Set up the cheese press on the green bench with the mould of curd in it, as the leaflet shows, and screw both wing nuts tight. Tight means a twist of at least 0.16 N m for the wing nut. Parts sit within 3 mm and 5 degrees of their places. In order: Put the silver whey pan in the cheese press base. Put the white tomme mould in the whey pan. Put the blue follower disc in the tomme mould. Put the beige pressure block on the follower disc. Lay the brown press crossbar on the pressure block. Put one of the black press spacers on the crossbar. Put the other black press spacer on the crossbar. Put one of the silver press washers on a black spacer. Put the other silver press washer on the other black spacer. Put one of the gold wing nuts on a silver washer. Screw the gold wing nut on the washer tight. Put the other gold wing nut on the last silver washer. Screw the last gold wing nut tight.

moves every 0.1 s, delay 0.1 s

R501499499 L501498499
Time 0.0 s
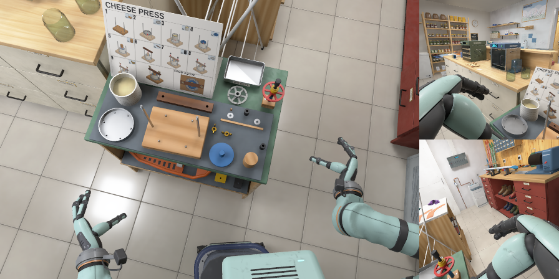C573 R579694303451549572585507552081t513490603i518589604m503590605e645664225 L438679265526566571584520450081t513510603i518411604m503411605e396701192

R501496498e498495498 L501496498
R501489497501500500500e495484492 L501490497501500500500e501491495
R500482496e492471488 L500483495e501482490
R500476496e489463486 L500477495e501474489
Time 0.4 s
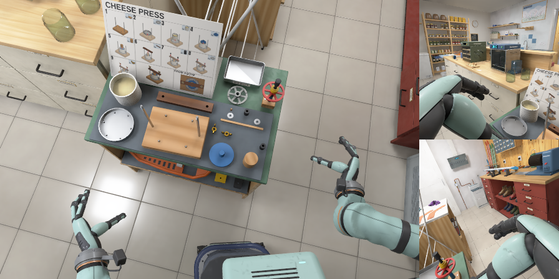C573 R579690302451548573585507553081t513490603i518589604m503590605e644658221 L438675264527565571584520450081t513510603i518411604m503411605e396697190

R501472496e488461485 L501473496e501470491
R502473498e489463487 L501473498e501470493
R501476500500500500500e489464489 L501475500e501472492
R501480500e489467492 L501479500e501475492
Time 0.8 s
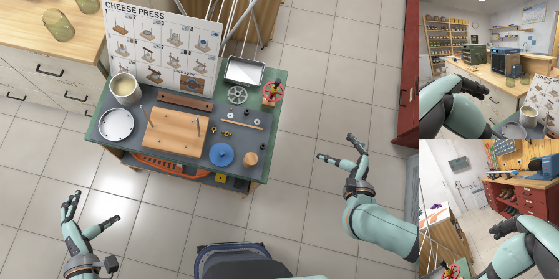C573 R579678301451548573585507553081t513490603i518589604m503590605e639641215 L438664263527565571584520450081t513510603i518411604m503411605e396684186

R501481499e490470493 L501481499e501477492
R501480499e491471494 L501480499e501477493
R501480499e491471495 L500479499e501476494
R501480499e490471495 L501480499e501476494
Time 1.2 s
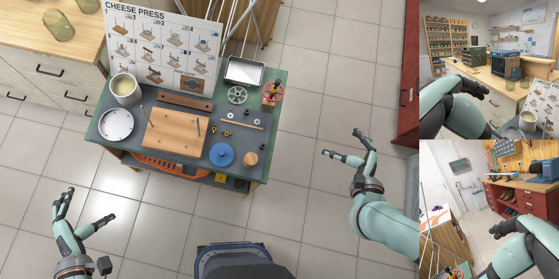C573 R579669301451548573585507553081t513490603i518589604m503590605e635628212 L438654264527565571584520450081t513510603i518411604m503411605e397673183

R501480500e491472495 L501480500e501476495
R501481500e491473496 L501480500e501476495
R501481500e491474497 L501480500e501477495
R501482500e492475498 L500482500e500478496
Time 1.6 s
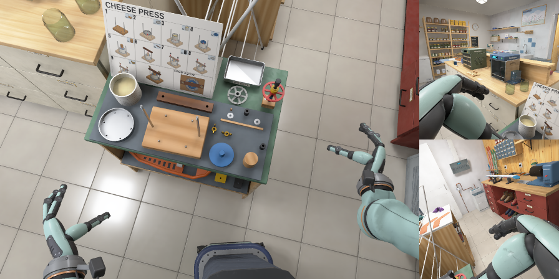C573 R579662302451548573585507553081t513490603i518589604m503590605e631616210 L438647264527565571584520450081t513510603i518411604m503411605e397663181

R501485500499500500500e493476500 L500485501e500479496
R501490500e495481503 L501489501e500483496
R501496500 L501495500499500500500e500491499
Le500499501
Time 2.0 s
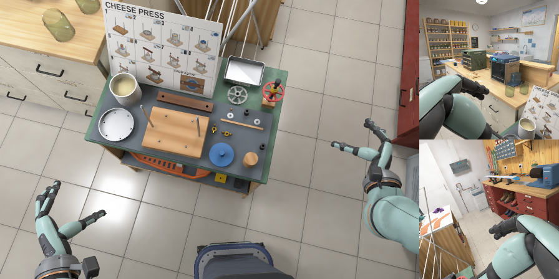C573 R579658302451549572585507552081t513490603i518589604m503590605e629608210 L438643265527566571584520450081t513510603i518411604m503411605e397656179

R500499500
hold
hold
hold
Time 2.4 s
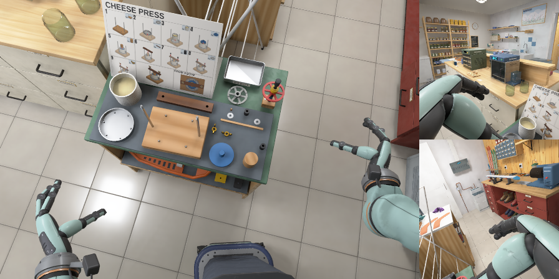C573 R579658303451549572585507552081t513490603i518589604m503590605e629609210 L438643265527566570584519450081t513510603i518411604m503411605e397656180

B503505499
B508513497
B514522495
B519530493
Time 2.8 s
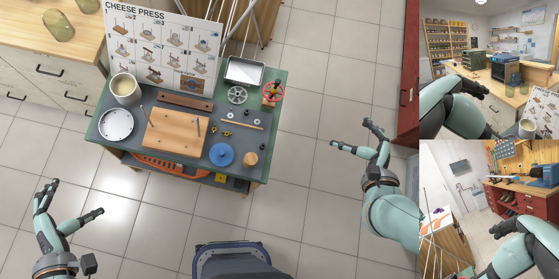C573 R577658304451548573585507552081t513490603i518589604m503590605e623609213 L435642267527566570584520449081t513510603i518411604m503411605e392656184

B524538491
B529544490
B532549489
B534553488
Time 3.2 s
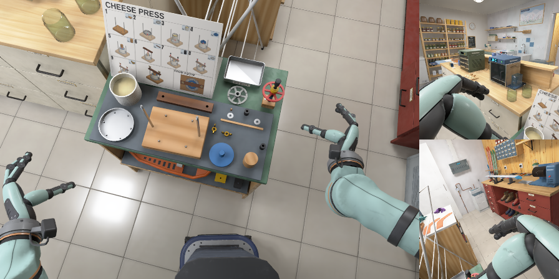C573 R559658315454549574587507549081t513490603i518589604m503590605e605609221 L417643283529566569582519447081t513510603i518411604m503411605e372656200

B535555488
B535555488
B535553487
B533551488
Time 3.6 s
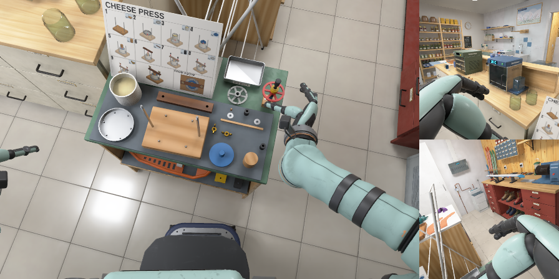C573 R537658330457549576589507545081t513490603i518589604m503590605e582609233 L393643304532566568580519443081t513510603i518411604m503411605e349656220

B530547489
B526541491
B522534493
B517526494
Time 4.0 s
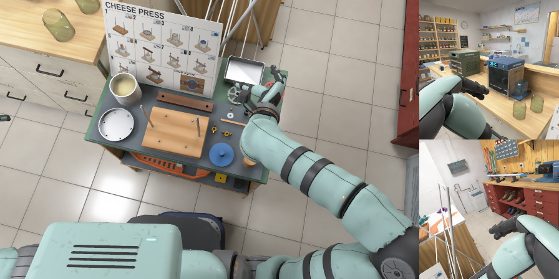C573 R525658340459549577590507543081t513490603i518589604m503590605e565609242 L380644317534566567579519441081t513510603i518411604m503411605e331656237

B511518496
B505509498
hold
hold
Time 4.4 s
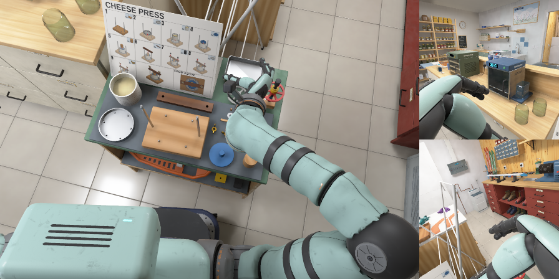C573 R521658342460549577590507542081t513490603i518589604m503590605e561609244 L376643321534566567578519441081t513510603i518411604m503411605e327656241

hold
hold
R498499501 L497500502500500500500
hold
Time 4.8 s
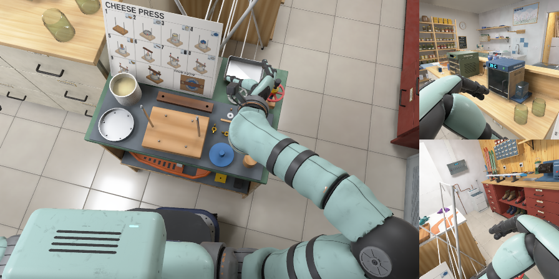C573 R522658342460549577590507543081t513490603i518589604m503590605e560609245 L377643321534566567578519441081t513510603i518411604m503411605e327656241

hold
hold
hold
hold
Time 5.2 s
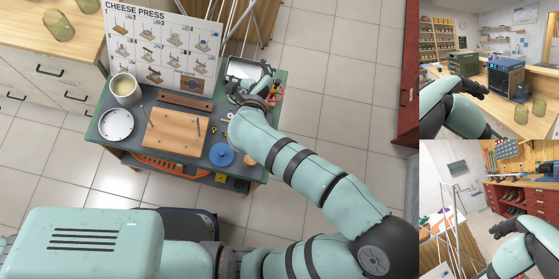C573 R522658342460549577590507543081t513490603i518589604m503590605e560609245 L377643321534566567578520441081t513510603i518411604m503411605e327656241

L500498500501500500500
L499494502504500498500
L497488505509501496500
L495481508514502495500
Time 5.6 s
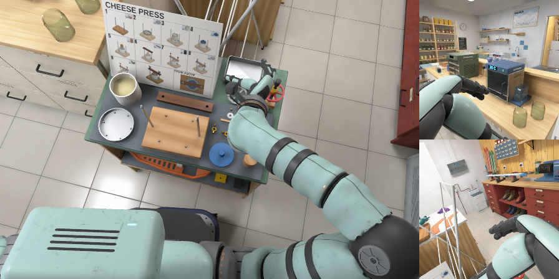C573 R522658342460549577590507543081t513490603i518589604m503590605e560609245 L376641322537560571578521442081t513510603i518411604m503411605e326658241

L494475511519502493500e497521505
L494475515522504493500e497527507
L496493525518508498500e498531509
L499521534511511504500e500537508
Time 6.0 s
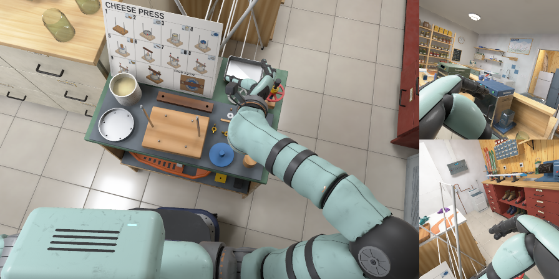C573 R522658342460549577590507542081t513490603i518589604m503590605e561609245 L374633331546536581576531443081t513510603i518411604m503411605e326668243

L506542538506514508500e502541510
L515554537506517511500
L527560532508519514500
L536569525508519517500
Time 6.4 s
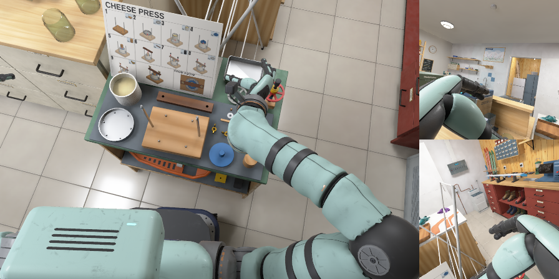C573 R522658342460549577590507543081t513490603i518589604m503590605e560609245 L381655347559537572554548431081t513510603i518411604m503411605e328685248

L534591518502513524500e517553508
L528616509495503533500e525564500
L529620497491499538500e532564494
L535603486491501537500e535556492
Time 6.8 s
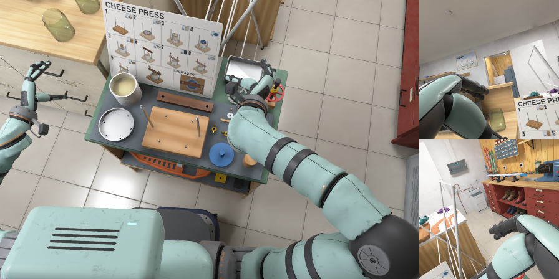C573 R522658342460549577590507542081t513490603i518589604m503590605e560609245 L394703352542564565521563425081t513510603i518411604m503411605e338712248

L540579480493503532500e535545493
L539558479494505527500e531534494
L533539482496505521500e525524496
L524524487498504514500e518516498
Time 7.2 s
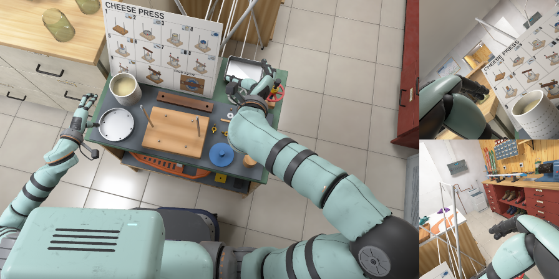C573 R522658342460549577590507542081t513490603i518589604m503590605e560609245 L409731343514580558491560421081t513510603i518411604m503411605e353729245

L513512492498503507500e510508499
L505503497e503502500
Le500499501
hold
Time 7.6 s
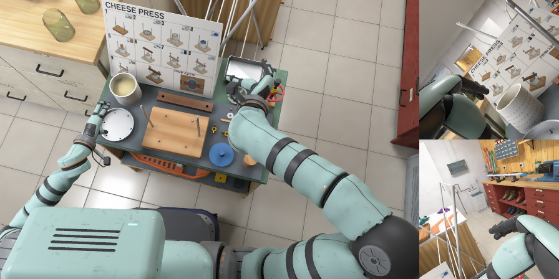C573 R522658342460549577590507543081t513490603i518589604m503590605e560609245 L412735341511582557485558420081t513510603i518411604m503411605e356731244

hold
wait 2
L500497498
hold
hold
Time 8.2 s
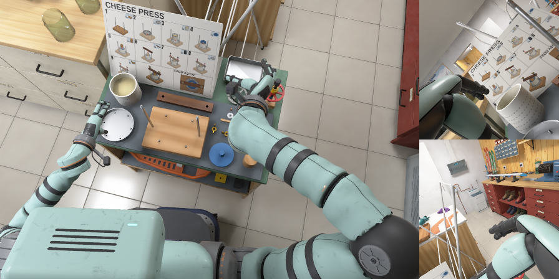C573 R522658342460549577590507543081t513490603i518589604m503590605e560609245 L412735341511582557485558420081t513510603i518411604m503411605e355731244

L499499498m500501500
L498505493t500494501i500506501m500506500
L497512487t500489501i500511501m500512500
L496520479t500488501i500512501m500512500
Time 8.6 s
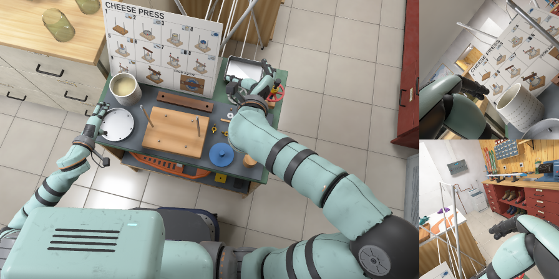C573 R522658342460549577590507543081t513490603i518589604m503590605e560609245 L411738338511582557485558420075t513505604i518418606m503417605e355731240

L495525475501499500500t500488500i500511500m500512500
L495524478t500489500i500511500m500512500
L497520484t500488500i500510500m500512500
L498515491t500488500i500511500m500512500
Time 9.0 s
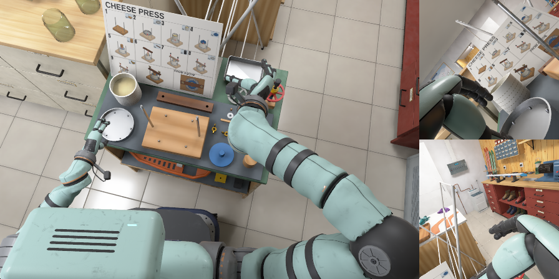C573 R522658342460549577590507543081t513490603i518589604m503590605e560609245 L409748329511581558486559420046t513490605i518432606m504432605e357732226

L499510497t500489500i500512500m500512500
Lt500490500i500512500m500511500
L500500499t500492500i500506500m500505500
Lt500496500i500504500m500503500
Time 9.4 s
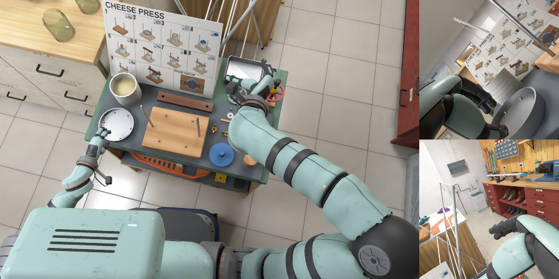C573 R522658342460549577590507543081t513490603i518589604m503590605e560609245 L409751329511581557486558420022t513479605i518444606m504444605e358732225

Lt500499499i500503499
L500499499t500499500i500501500
L501505499t500498500e500501501
L501512499
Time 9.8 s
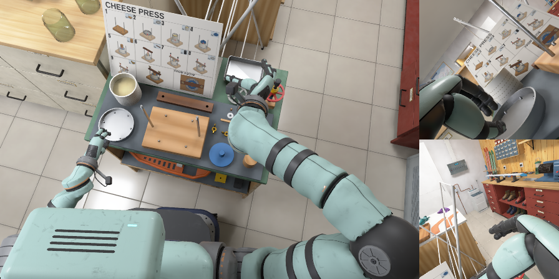C573 R522658342460549577590507543081t513490603i518589604m503590605e560609245 L409752329511581558486558420018t513476604i518447605m504446605e359733224

L500516499t500499500
L500517499t500497500i500504500m500503500
L501515499t500495500i500507500m500505500
L501511499t500495500i500507500m500506500
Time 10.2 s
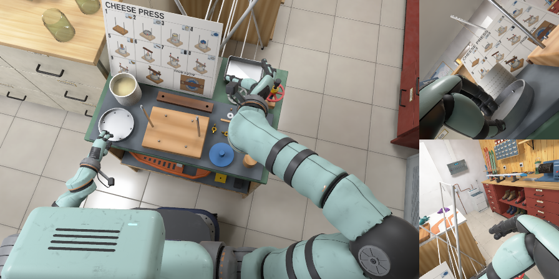C573 R522658342460549577590507543081t513490603i518589604m503590605e560609245 L409760329510581558486558420011t513473605i518449606m504448606e362734223

L500505499t500495500i500507500m500506500
L499500499499500501500t500495500i500504500m500506500
Lt500495500i500502499m500506500
L500499499500500500500t500497499i500507498m500502499
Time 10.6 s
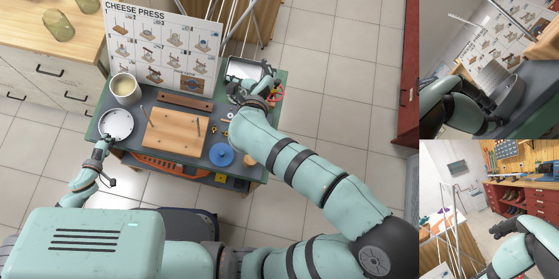C573 R522658342460549577590507543081t513490603i518589604m503590605e560609245 L409762329510582557485558420003t513469605i518453607m504454606e362735223

Lt500491496i499511496m500503497
Lt501485493i499514494m500505496
Lt502483493i498514494
hold
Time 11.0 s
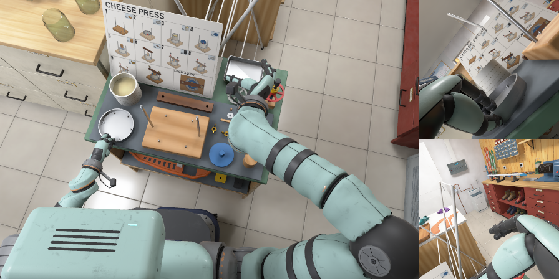C573 R522658342460549577590507543081t513490603i518589604m503590605e560609245 L409762329510582557485558420000t513468604i518456606m503455605e362735223

Li499512495
hold
L500497499t503485494
L500492500
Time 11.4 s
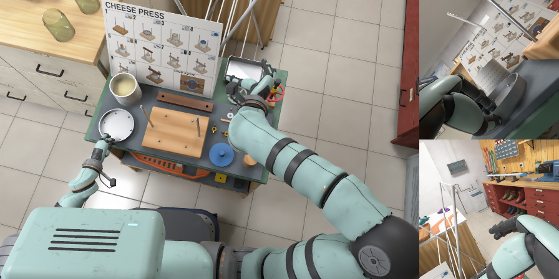C573 R522658342460549577590507543081t513490603i518589604m503590605e560609245 L409762329510582557485558420000t513468604i520456606m503454605e362735223

L501487499
L504485494
L508484488501500500500
L516481479
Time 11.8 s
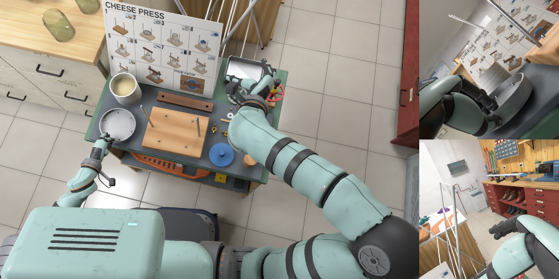C573 R522658342460549577590507543081t513490603i518589604m503590605e560609245 L411756326510582557485558420000t512468604i520457605m503454605e361734222

L524478471502500500500
L529478467e519504476
L533481467e524504476
L537485469501500499500t504484494m501507497e531505477
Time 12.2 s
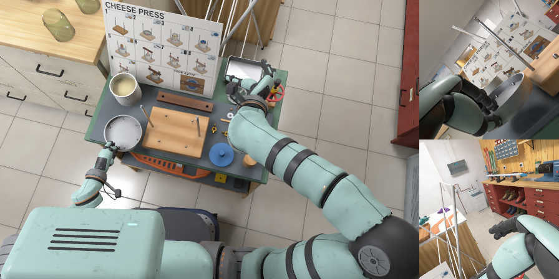C573 R522658342460549577590507542081t513490603i518589604m503590605e560609245 L421749315510581558485559420000t512468604i520457605m503454605e370736211

L540488472e536505479
L544489479501500500500e540507485
L547489486501500500500e543508493
L547491494501500499500e543509502
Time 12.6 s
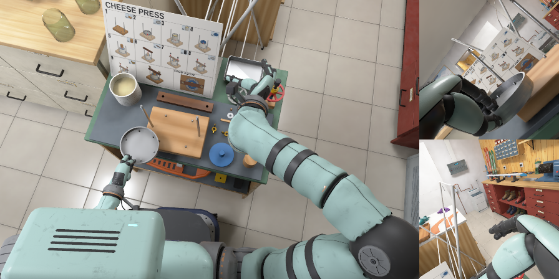C573 R522658342460549577590507542081t513490603i518589604m503590605e560609245 L439744304509581559486559421000t512468604i520457605m504454606e388739204

L545492502e535510515
L539495511e523512530
L531499518501500499500e514513538
L524504525t505484494m500507496e514511537
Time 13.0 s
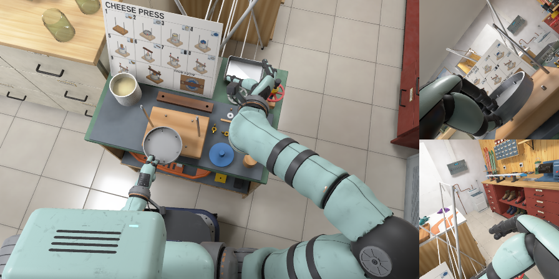C573 R522658342460549578590507543081t513490603i518589604m503590605e560609245 L458742306509580559487560421000t513468604i520457605m504454606e400744215

L518506530501501499500
L511507527
L505507519501500500500e501503522
L502507510e493502518
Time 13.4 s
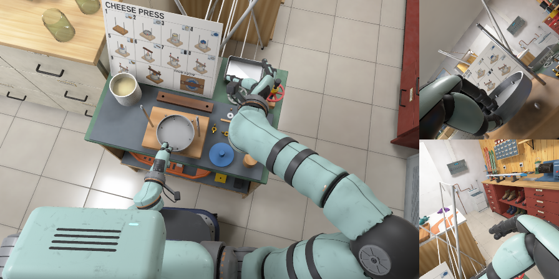C573 R522658342460549577590507542081t513490603i518589604m503590605e560609245 L466745318510580560487561422000t513468604i520457605m504454605e405746227

L499506503e492501511
L498503500
hold
hold
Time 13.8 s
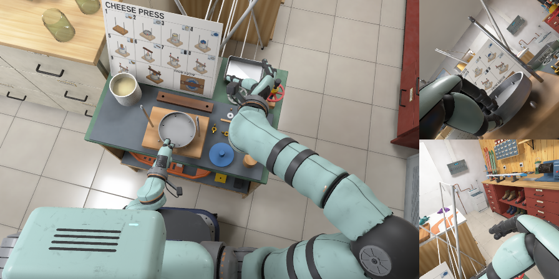C573 R522658342460549577590507543081t513490603i518589604m503590605e560609245 L466748320509579560487561422000t513468604i520457605m504454605e403746230

L497499501500500498500
L495499502499500497500
L494498502498500497500t505483493e495501504
L495498502498500498500e493501507
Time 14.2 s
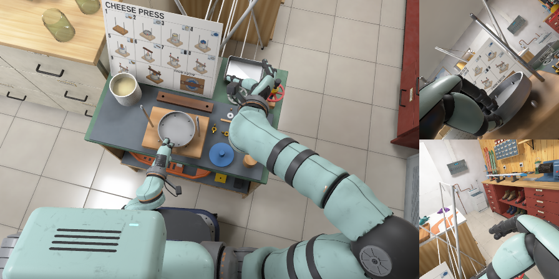C573 R522658342460549577590507543081t513490603i518589604m503590605e560609245 L465748321512580559488560421000t513468604i520457605m504454605e402746231

L496499501499500499500e493500508
L497499500500500499500e493500506
L498503499e495500503
L499507499e496500501
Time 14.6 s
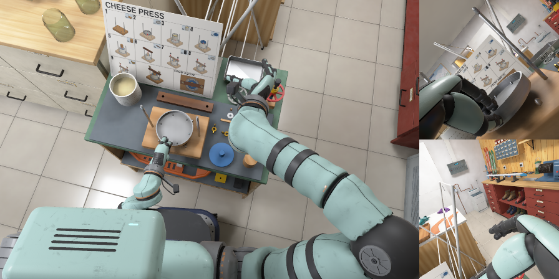C573 R522658342460549577590507543081t513490603i518589604m503590605e560609245 L464749322513581557489558420000t514468604i520457605m504455605e399746233

L500509499
L499508499
hold
L499500499
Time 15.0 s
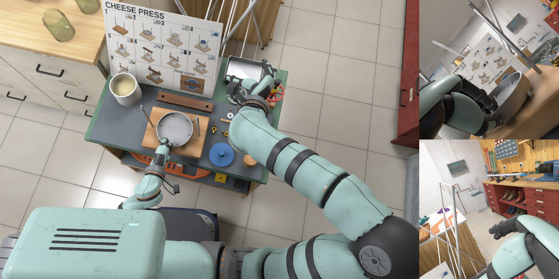C573 R522658342460549577590507543081t513490603i518589604m503590605e560609245 L464753322513581557489558420000t514468604i520457605m504455605e398746233

hold
hold
L500498499
L501499499t504487495i497509496m500505497
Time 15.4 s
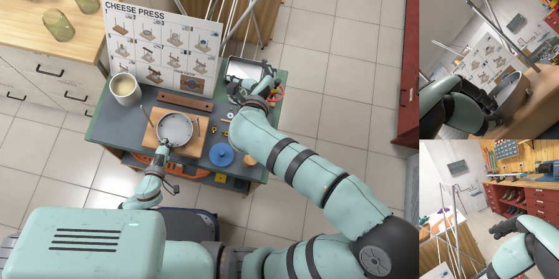C573 R522658342460549577590507543081t513490603i518589604m503590605e560609245 L464753322513581557489558420000t514468604i520457605m504455605e398746233

Lt501496499i499503499m500502499
L500499499t500501500i501500500m500499500
Lt500501500i501500500m500499500
Lt501502500i500499500m500498500
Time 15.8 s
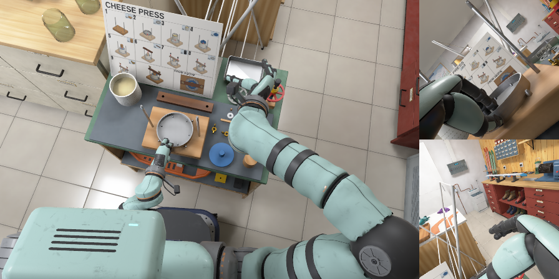C573 R522658342460549577590507543081t513490603i518589604m503590605e560609245 L464753322513581557489559420003t513470604i520455606m504453606e398746233

Lt501502500i500498499m500498500
Lt500505500i500493500m500495500
Lt500506500i499492499
L499496499t499504500i498495500
L499488499
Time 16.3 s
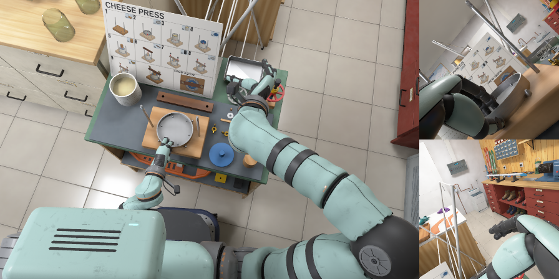C573 R522658342460549577590507543081t513490603i518589604m503590605e560609245 L464753322513581557489559420013t514474604i520448605m504448606e398746233

L499477500t499500500
L497464503e504500514
L495454507t500502500i500497500m500497500e499500531
L493450511t500503501i500496500m500495500e497498542
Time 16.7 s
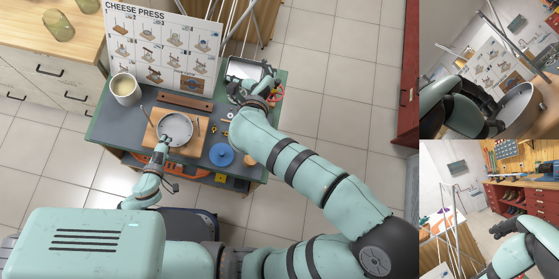C573 R522658342460549578590507543081t513490603i518589604m503590605e560609245 L464741323513581557489559420015t513475604i518447606m504447606e399746240

L491449513501499501500t500503501e499495547
L489449514t500502500e500491550
L487450515e499487551
L483452518501499500500e496483550
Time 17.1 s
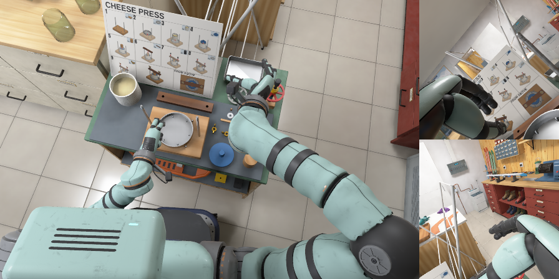C573 R522658342460549577590507543081t513490603i518589604m503590605e560609245 L460720329512581558489559420022t512478605i518444606m504443606e399743261

L480456520e496482544
L476465522501499501500e494485531
L472475524e489488521
L467488528
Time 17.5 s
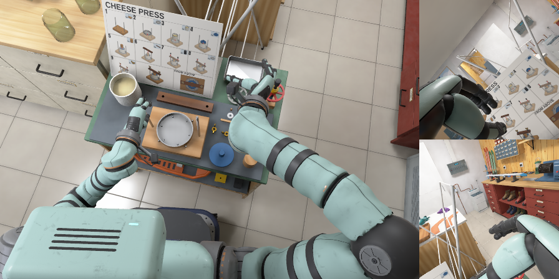C573 R522658342460549577590507543081t513490603i518589604m503590605e560609245 L451703339511580559490560421023t512478604i518443606m504443606e396736276

L464499530502499500500
L464511529
L466521527
L469530524501499501500
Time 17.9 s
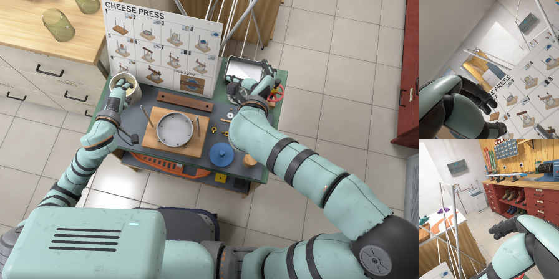C573 R522658342460549577590507543081t513490603i518589604m503590605e560609245 L436705353510579560490561421023t512478604i518443606m504443606e380733276

L472537521e466496483
L476541519502500500500e472497483
L478542517502500500500e481499484
L482541514
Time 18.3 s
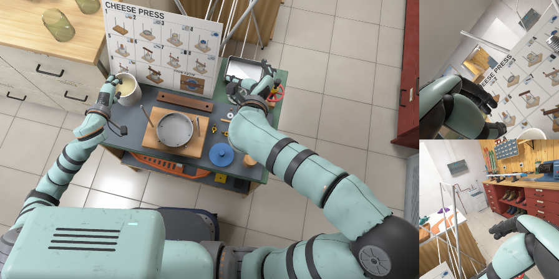C573 R522658342460549577590507543081t513490603i518589604m503590605e560609244 L424722363509578561490562422023t512479604i518443606m504443606e368732269

L487537510
L492528505501499501500
L497518501
L500509499500500500500
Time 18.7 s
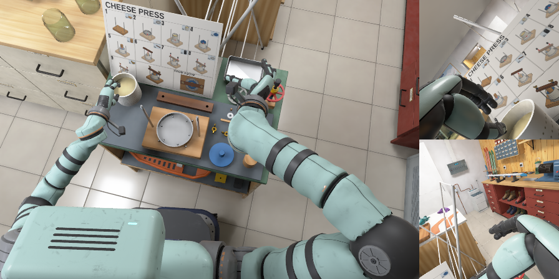C573 R522658342460549577590507543081t513490603i518589604m503590605e560609244 L419737367508578562490563423023t512479604i518443606m504443606e368733264

hold
hold
hold
L499505499
